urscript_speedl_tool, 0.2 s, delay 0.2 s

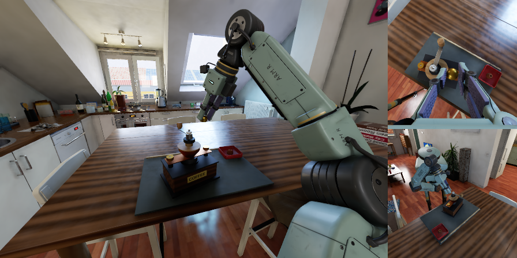R 37 98 448, -33 88 35, 70 -1 71, 25. Base. Head 13 19. Camera 353, 0 32 95, 100 0 0

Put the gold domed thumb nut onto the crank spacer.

speedl(in_tool([0.000, -0.058, 0.037, 0.00, 0.00, 0.00]), a=5)
rq_move(222)
set_base([0.000, 0.000, 0.00])
set_head([0.00, 0.00])
